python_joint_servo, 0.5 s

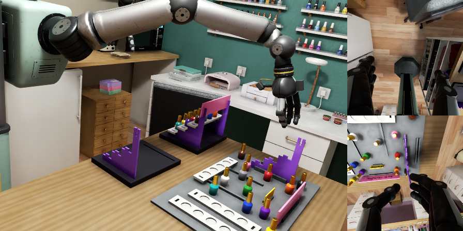R joints -43 131 -9 47 -52 44 86, 482 -827 1088, 7 -29 -95, 100 0 7, 20, tips 0 -20 145, 23 18 147, 0 18 146, -23 18 146. L joints 135 7 -128 78 -71 49 -116, 589 73 1156, -1 1 -100, 0 -100 -1, 126, tips 0 76 145, 23 -74 147, 0 -74 147, -23 -74 147. Torso joints 732. Base. Camera -505 -1075 1397, 77 54 -34, 61 -78 14
right.servo_j([-0.743, 2.285, -0.158, 0.816, -0.907, 0.768, 1.501])
right.gripper.move(0.020)
right.move_thumb(0.000, -0.020, 0.145)
right.move_index(0.023, 0.018, 0.147)
right.move_middle(0.000, 0.018, 0.146)
right.move_ring(-0.023, 0.018, 0.146)
left.servo_j([2.349, 0.121, -2.226, 1.355, -1.245, 0.861, -2.028])
left.gripper.move(0.126)
left.move_thumb(0.000, 0.076, 0.145)
left.move_index(0.023, -0.074, 0.147)
left.move_middle(0.000, -0.074, 0.147)
left.move_ring(-0.023, -0.074, 0.147)
torso.move(0.732)
base.move(0.000, 0.000, 0.000)

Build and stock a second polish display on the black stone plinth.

right.servo_j([-0.708, 2.285, -0.162, 0.847, -0.922, 0.745, 1.497])
right.move_thumb(0.000, -0.021, 0.144)
right.move_index(0.023, 0.019, 0.147)
right.move_ring(-0.023, 0.019, 0.147)
left.servo_j([2.357, 0.141, -2.220, 1.377, -1.244, 0.852, -2.023])
base.move(0.025, -0.036, 0.000)
